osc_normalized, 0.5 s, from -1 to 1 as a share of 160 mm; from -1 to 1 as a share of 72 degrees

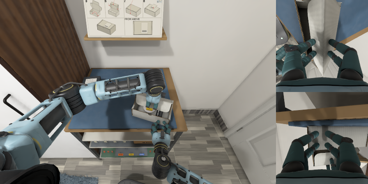R 440 -32 53, 93 6 -36, -7 100 -1, 14, tips 18 -15 131, 19 15 131, -19 15 131, -19 -15 131. L 515 27 161, 35 -4 -94, 93 -9 35, 31, tips 18 24 130, 19 -23 130, -19 -23 130, -19 24 130. Base. Head 14 48. Camera 128 19 647, 65 16 -74, 24 -97 0

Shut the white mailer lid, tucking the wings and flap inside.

[0.000, 0.000, 0.000, 0.000, 0.000, 0.000, 0.75, 0.000, 0.000, 0.000, 0.000, 0.000, 0.000, 0.000, 0.000, 0.000, 0.000, 0.000, 0.000, -0.008, -0.003, -0.033, -0.002, -0.020, -0.001, 0.40, 0.000, 0.006, 0.006, 0.000, -0.006, 0.003, 0.000, -0.004, 0.007, 0.000, 0.008, 0.004, 0.000, 0.000, 0.000, 0.000, 0.000]
